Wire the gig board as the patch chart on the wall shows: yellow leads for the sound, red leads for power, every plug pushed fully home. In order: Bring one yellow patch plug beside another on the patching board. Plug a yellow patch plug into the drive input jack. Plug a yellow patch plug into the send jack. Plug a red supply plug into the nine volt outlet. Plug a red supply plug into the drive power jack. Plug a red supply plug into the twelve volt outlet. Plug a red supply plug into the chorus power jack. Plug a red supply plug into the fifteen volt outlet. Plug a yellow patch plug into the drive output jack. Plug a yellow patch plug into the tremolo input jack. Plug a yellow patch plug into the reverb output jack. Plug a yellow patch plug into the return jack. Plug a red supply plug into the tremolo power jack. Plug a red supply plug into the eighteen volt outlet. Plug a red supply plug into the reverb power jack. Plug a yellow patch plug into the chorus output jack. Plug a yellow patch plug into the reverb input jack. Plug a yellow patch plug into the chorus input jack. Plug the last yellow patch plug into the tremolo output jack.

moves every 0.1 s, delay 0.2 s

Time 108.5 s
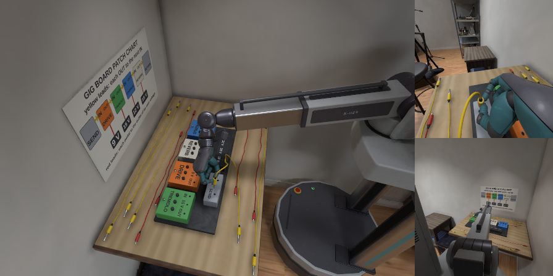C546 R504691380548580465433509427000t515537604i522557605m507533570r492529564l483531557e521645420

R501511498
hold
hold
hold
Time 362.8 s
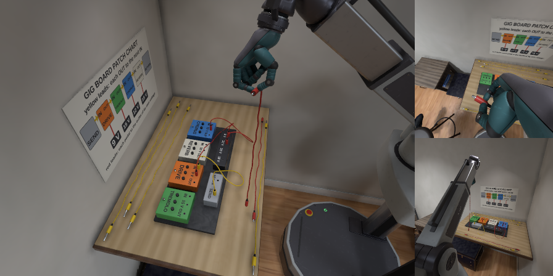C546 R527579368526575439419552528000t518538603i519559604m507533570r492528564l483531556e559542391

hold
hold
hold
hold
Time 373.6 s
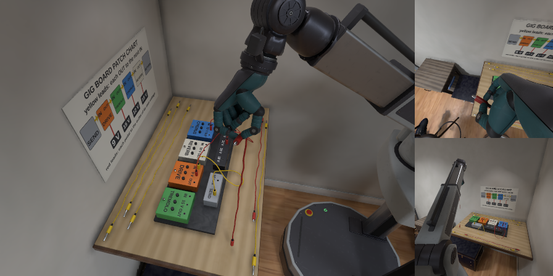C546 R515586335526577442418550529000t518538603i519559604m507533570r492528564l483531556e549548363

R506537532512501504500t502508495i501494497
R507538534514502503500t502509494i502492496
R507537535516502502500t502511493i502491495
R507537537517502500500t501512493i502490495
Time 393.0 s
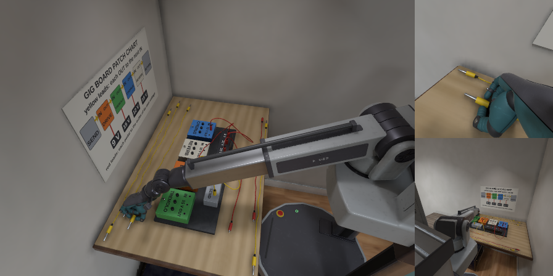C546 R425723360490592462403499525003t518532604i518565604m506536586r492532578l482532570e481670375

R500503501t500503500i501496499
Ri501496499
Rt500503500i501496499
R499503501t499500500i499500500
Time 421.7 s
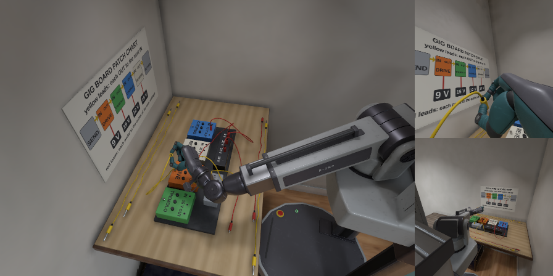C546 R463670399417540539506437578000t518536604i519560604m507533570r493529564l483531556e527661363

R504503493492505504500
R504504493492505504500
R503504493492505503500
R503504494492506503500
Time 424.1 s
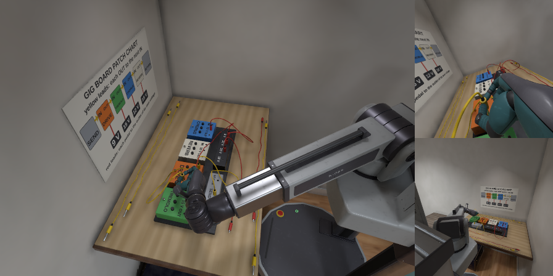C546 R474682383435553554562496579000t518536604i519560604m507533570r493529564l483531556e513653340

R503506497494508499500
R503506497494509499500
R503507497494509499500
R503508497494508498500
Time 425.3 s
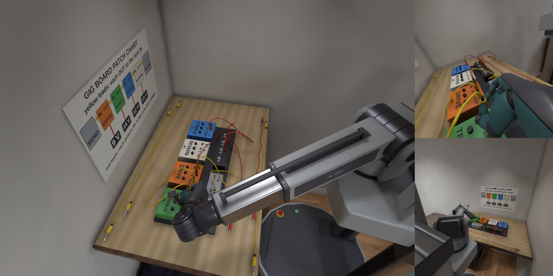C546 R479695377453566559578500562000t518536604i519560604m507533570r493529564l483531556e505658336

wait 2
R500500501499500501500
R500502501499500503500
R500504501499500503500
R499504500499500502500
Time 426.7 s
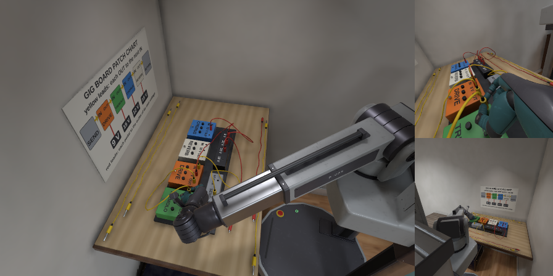C546 R479699377451565558578504562000t518536604i519560604m507533570r493529564l483531556e506660337

hold
Ri501494497
R499501501t501507496i502491495l500500501
R499502501t501508496
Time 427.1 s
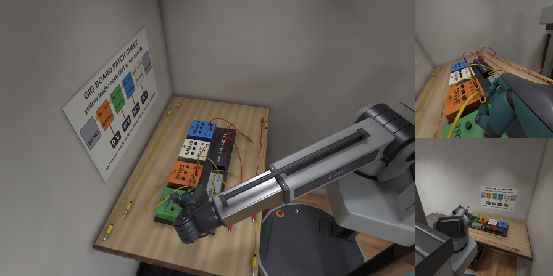C546 R479699377451565558578504562000t518536604i519560604m507533570r493529564l483531556e506661337

R500504501i502491495
R500505501
R500506501t500509495i501491495
R499507501t500511494i501489494
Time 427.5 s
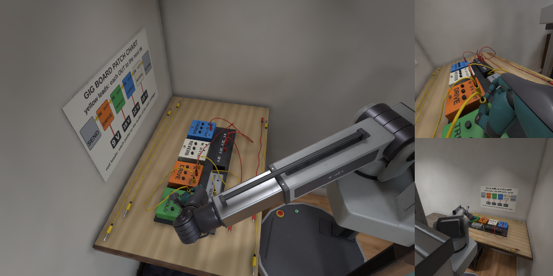C546 R479700377451565558578504562000t518536604i519559604m507533570r493529564l483531557e506662337

R499507501t500513492i502488492
R499507501t501515491i503486491
R499508501t501517489i503485490
R499509502t501519488i502483489
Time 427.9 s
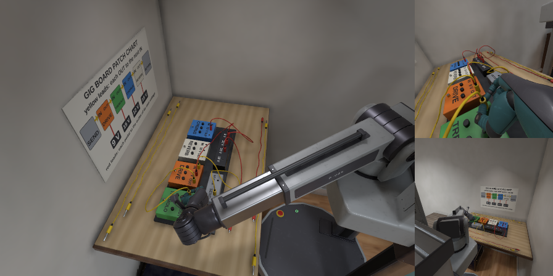C546 R479702377451565558578504562000t519536604i520558603m507533570r493529564l483531557e506663336

R499510502
R498511501
R498510501
R498510501
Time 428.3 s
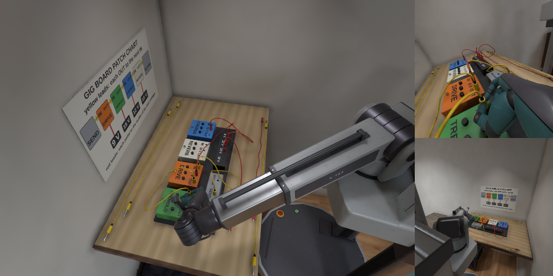C546 R479704377451565558578504562000t520536604i520558602m507533570r493529564l483531557e506665337

R498508501
hold
R499500501
hold
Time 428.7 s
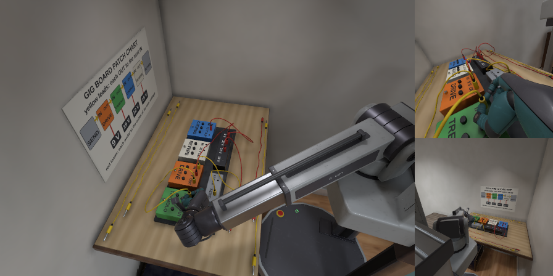C546 R480706377450565558578504562000t521536604i520558602m507533570r493529564l483531557e506666336

hold
hold
hold
R499500501
R499499501
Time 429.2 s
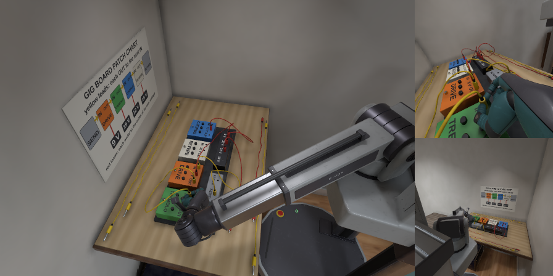C546 R480705377451565558578504562000t520536605i520558603m507533570r493529564l483531557e506666337

R499499501
R499499501
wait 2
Rt500510494i501491495
Rt501500500i500500499r500499500
Rt500499500i500501500r500500499
Rr500500499
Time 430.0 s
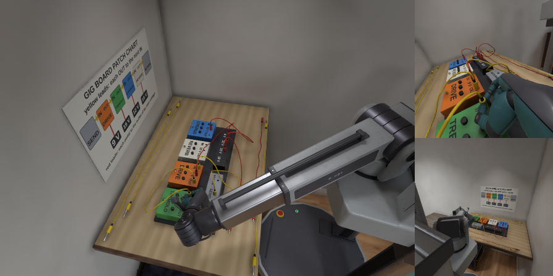C546 R479705377450565558578504562000t519535605i519559604m507533570r493528564l483531557e506665337

Rt500499500i501500500r500501500
Rt500498500
Rt500494501i500504501m500500501r500500501l500500501
Rt498492499i498509501m500501508r499499505l500500502
Rt499494499i498510501m500502509r499499506l500500509
Rt499498499i498505501m499502509r499502509l500500506
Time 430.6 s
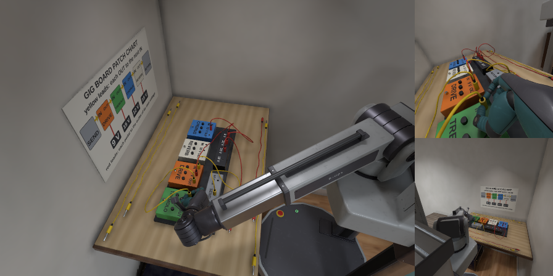C546 R479705377451565558578504562004t519529606i519564605m507533572r493529566l483531557e506665337

Ri499500500m499502508l500501506
Rt500501499i500498500m499502507r500502505
Rm500501503r500501504l500502507
Rm500501503
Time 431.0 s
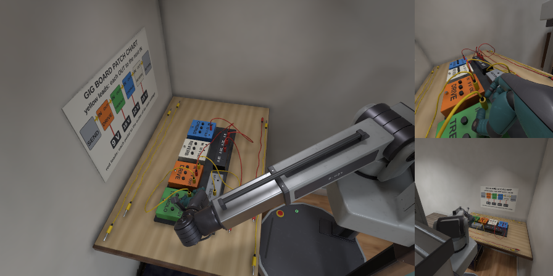C546 R479705377451565558578504562010t518527604i517569605m506535583r492530575l482531565e506665337

hold
Rm500501502
Rl500500501
R502496498500499501500
R507490492500498501500m500500501
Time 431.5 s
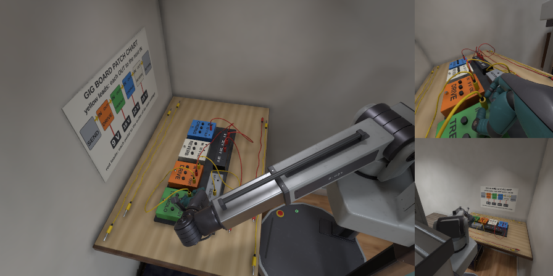C546 R479705377451565558578504562009t518528604i518568605m506536586r492531578l482532570e506665337

R512483488501495503500
R513479488504490505500
R510479491506488506500
R506483495507490505500
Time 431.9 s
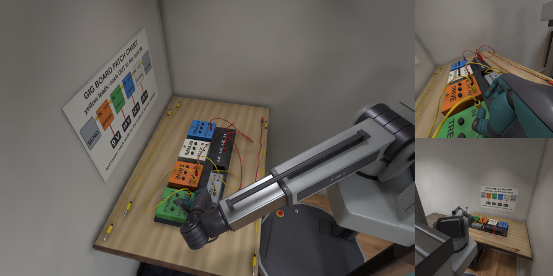C546 R483698373443561555573506568009t518528604i518568605m506536587r492531578l482532570e515661333

R503487498506492505500
R502488499505492505500
R501487501506493504500
R500486503506493504500
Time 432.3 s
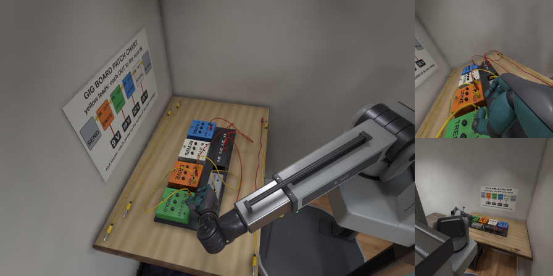C546 R485692371432552551562505578009t518528604i518568605m506536587r492531578l482532570e525659332

R499486504506493504500
R499486504506493505500
R498486505507493505500
R497486508507493504500
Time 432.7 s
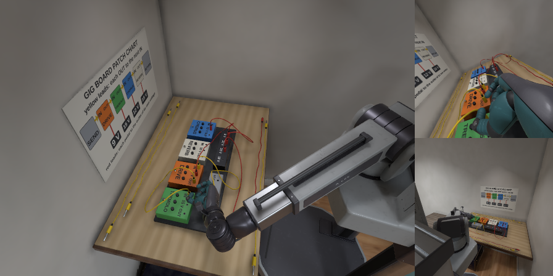C546 R485685371424543548554501584009t518528604i518568605m506536587r492531578l482532570e530658333

R496486510507493504500
R495486510507493504500
R495487511508494504500
R494487513508494504500
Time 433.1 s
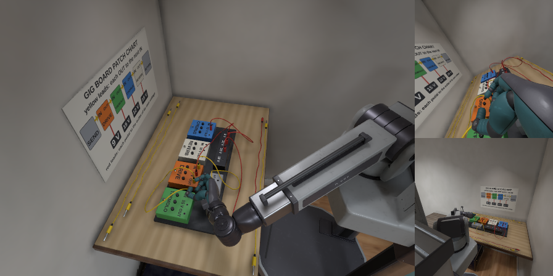C546 R483679374417534544545495589009t518528604i518568605m506536587r492531578l482532570e534658337

R493487514508494503500
R494488514508494503500
R494489515509494503500
R493489517509495502500
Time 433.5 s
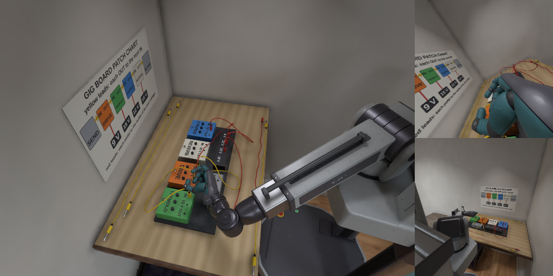C546 R480673379412525540537486592009t518528604i518568605m506536587r492531578l482532570e536659343

R492489518509495502500
R492489519510495502500
R493490519510495501500
R493491520510495500500
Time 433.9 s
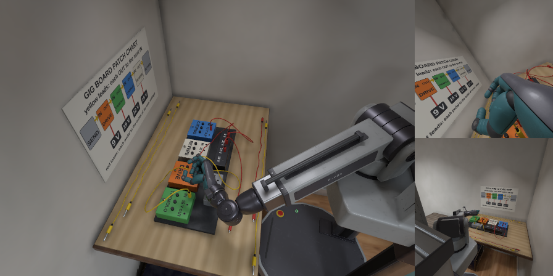C546 R477668386408517536531475592009t518528604i518568605m506536587r492531578l482532570e537660351

R493492521510496500500
R492492521510496500500
R492493521510496500500
R493494522510496499500
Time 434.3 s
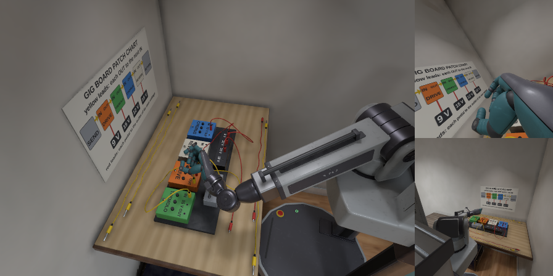C546 R473664394406512532525461589009t518528604i518568605m506536587r492531578l482532570e537662360

R493494522510496498500
R493494523510497498500
R494494523510497497500
R494496523509497497500
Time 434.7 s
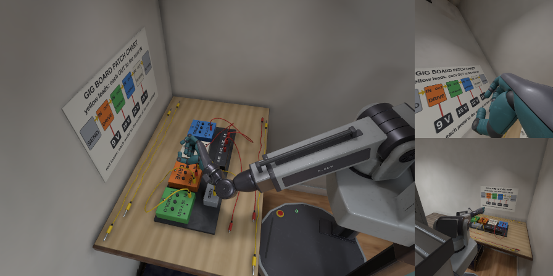C546 R470661403404510528519448583009t518528604i518568605m506536587r492531578l482532570e536663370

R494496523509497497500
R493496523510498496500
R494496523510498496500
R494497523509498496500
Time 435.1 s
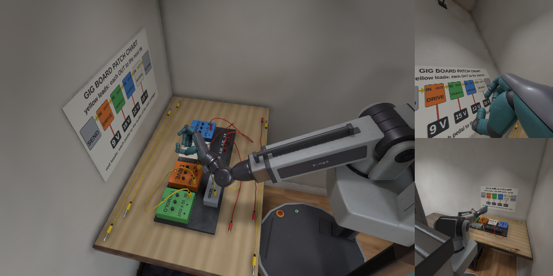C546 R467659412404511525512436576009t518528604i518568605m506536587r492531578l482532570e535664381

R495497523509498495500
R495497523509498495500
R495497523509498495500
R494498523509498495500
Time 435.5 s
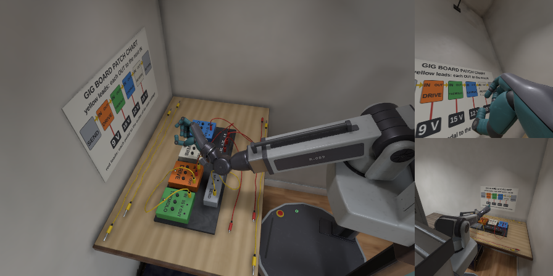C546 R465658421404514524505425566009t518528604i518568605m506536587r492531578l482532570e535663391

R495499522509499495500
R495499522509499494500
R495499522509499494500
R496499522508499494500
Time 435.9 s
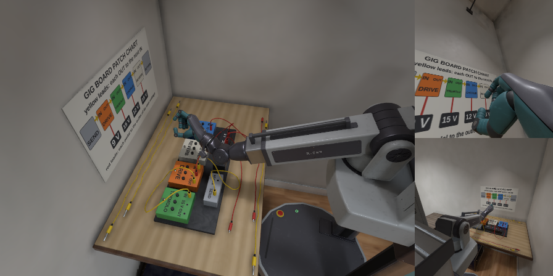C546 R463658430405519524498417556009t518528604i518568605m506536587r492531578l482532570e534663401

R496499521508499494500
R496499520508500493500
R496500520508500493500
R497500520508500493500
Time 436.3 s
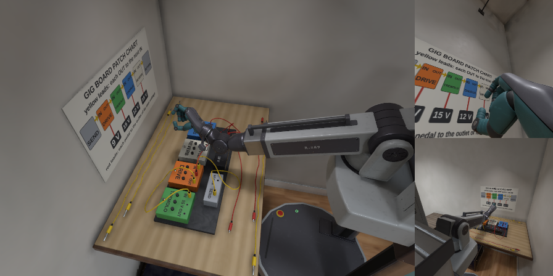C546 R461657439406524525489411545009t518528604i518568605m506536587r492531578l482532570e534661410

R497500520508500493500
R496500520508500493500
R496501520508500493500
R497501520507500493500
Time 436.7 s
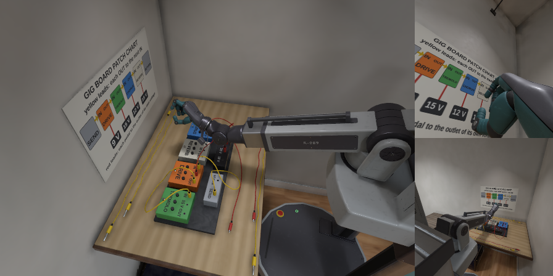C546 R459657447409531529480408534009t518528604i518568605m506536587r492531578l482532570e533659418

R498501519507500493500
R497501519508500493500
R497501519508501493500
R498502518507501492500
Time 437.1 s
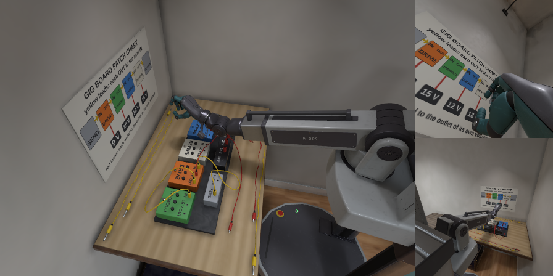C546 R458658455413536532470407523009t518528604i518568605m506536587r492531578l482532570e533658426

R499503518507501492500
R499502518507501493500
R499501514505501494500
R499501508
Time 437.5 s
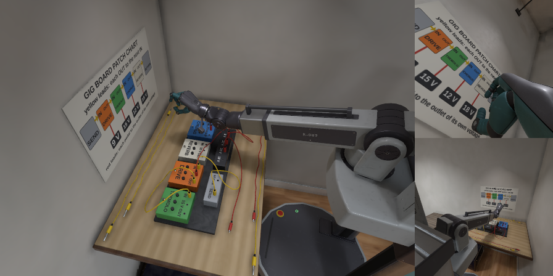C546 R458659462417542538460409513009t518528604i518568605m506536587r492531578l482532570e532655432

hold
hold
hold
hold
R500500500
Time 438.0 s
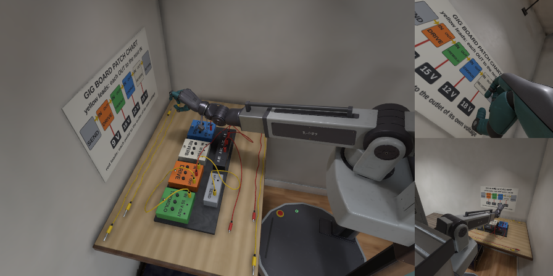C546 R458660464419543539458410512009t518528604i518568605m506536587r492531578l482532570e532655433

R500500499
hold
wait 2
R499502508503500497500
R499503514506501494500
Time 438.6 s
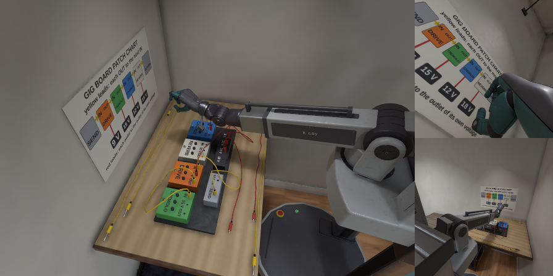C546 R458659464419543539458410512009t518528604i518568605m506536587r492531578l482532570e532655433

R500504517507501492500
R501504517507501492500
R501505517507502492500
R501505516506502492500
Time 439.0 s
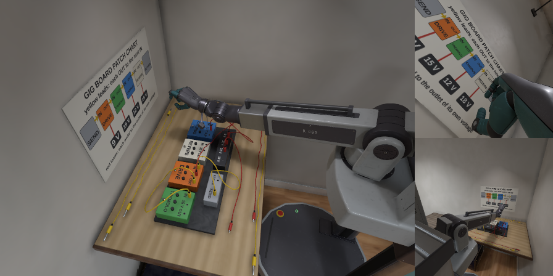C546 R458661470424547544449414504009t518528604i518568605m506536587r492531578l482532570e532653438

R502506516506502491500
R504507516506502492500
R508512520504503494500
R511516523501504495500
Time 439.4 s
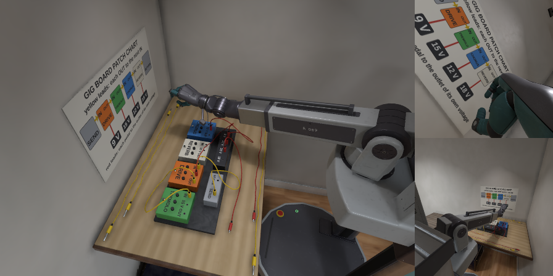C546 R459664477431551551439420498009t518528604i518568605m506536587r492531578l482532570e532652442

R508512517
R503504507
hold
hold
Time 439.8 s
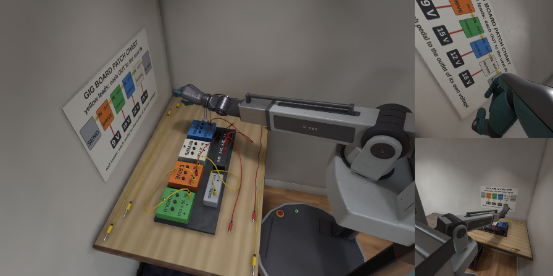C546 R462668484435554553436423499009t518528604i518568605m506536587r492531578l482532570e534654446

B500499500
B504491500
B509479500
B513471500
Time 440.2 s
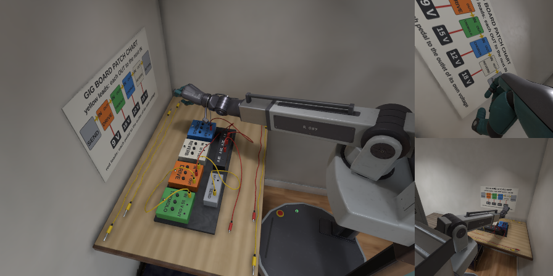C546 R462668484435553554436423499009t518528604i518568605m506536587r492531578l482532570e533654448

B513472500
B508483500
hold
hold
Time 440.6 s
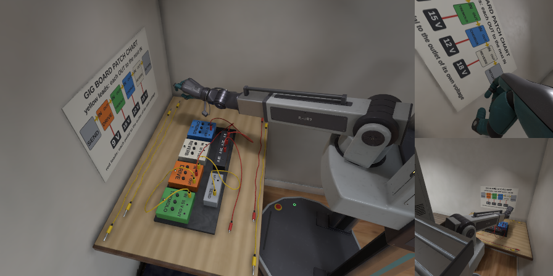C546 R461669497435554553436423499009t518528604i518568605m506536587r492531578l482532570e532654459

hold
hold
hold
hold
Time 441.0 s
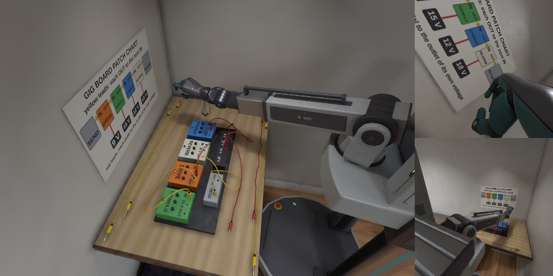C546 R461668496435554554436423499009t518528604i518568605m506536587r492531578l482532570e532654459

hold
R497510509502501495500
R494519519504502490500
R493522522504503488500
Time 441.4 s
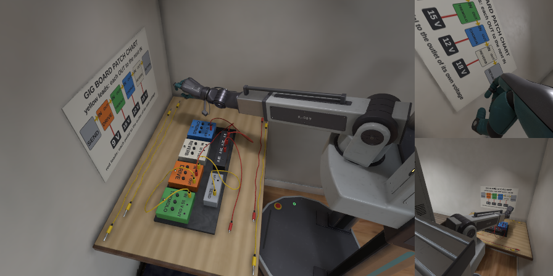C546 R461670497436555554434425499009t518528604i518568605m506536587r492531578l482532570e532654460

R494519519503504488500
R495518517502504489500
R495518517501505489500
R494518518499506490500
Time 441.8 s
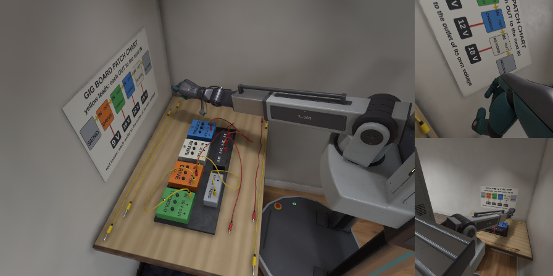C546 R459679506449561560422437498009t518528604i518568605m506536587r492531578l482532570e526656465

R494518518498506491500
R494519519497506491500
R494519519497507491500
R494519519497507491500
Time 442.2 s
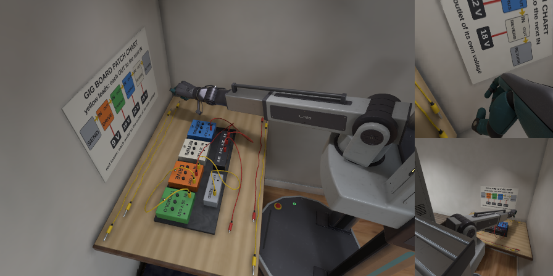C546 R457687514463569562415448507009t518528604i518568605m506536587r492531578l482532570e519658469

R495519518498507491500
R495519519498507491500
R494519518498507491500
R494518516501505490500
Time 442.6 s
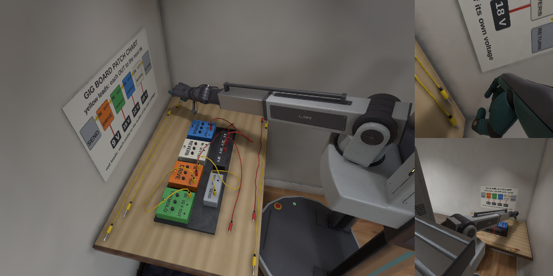C546 R455696521479575563410460517009t518528604i518568605m506536587r492531578l482532570e511660474

R495516513504503489500
R496515512505502488500
R496515511505502488500
R496513509506501489500
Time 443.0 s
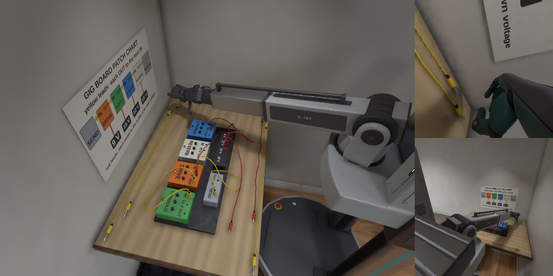C546 R454703528494574567406474521009t518528604i518568605m506536587r492531578l482532570e503663477

R496511507506501491500
R497510506506500491500
R498511507507500491500
R497514509509500488500
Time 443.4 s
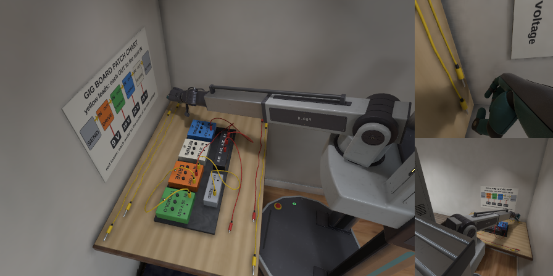C546 R452708531505568573403486520009t518528604i518568605m506536587r492531578l482532570e497667478

R496518510510500487500
R497518508507501491500
R498515505502501496500
R499509503
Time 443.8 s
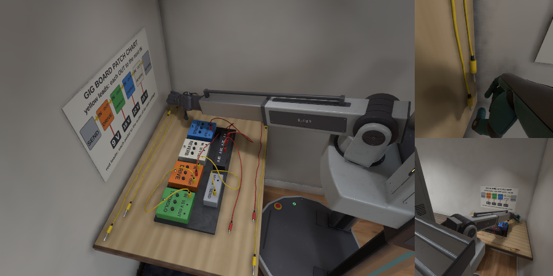C546 R452714535515557580402499520009t518528604i518568605m506536587r492531578l482532570e491674478

hold
hold
hold
R500501500
R500503500
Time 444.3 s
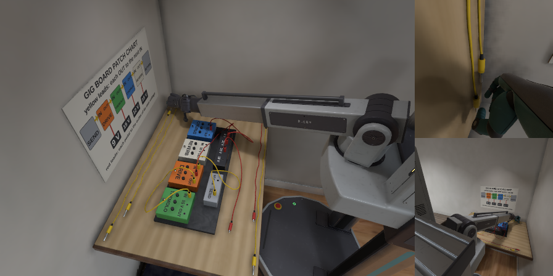C546 R451716536516557580402500520009t518528604i518568605m506536587r492531578l482532570e490676479

R500505500500500499500
R500505500
R500503500
R500502501
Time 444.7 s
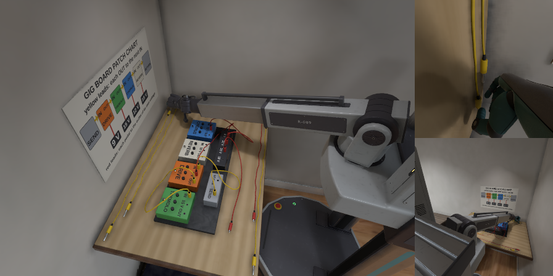C546 R452718536517557580402501520009t518528604i518568605m506536587r492531578l482532570e490677479

R500503501
hold
R500502500
hold
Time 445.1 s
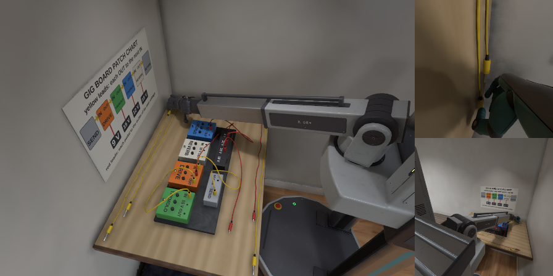C546 R452719536517557580402501520009t518528604i518568605m506536587r492531578l482532570e490678479

Rt499503501i500497500
Rt500505500i501495499
hold
Rt500503500i500495499
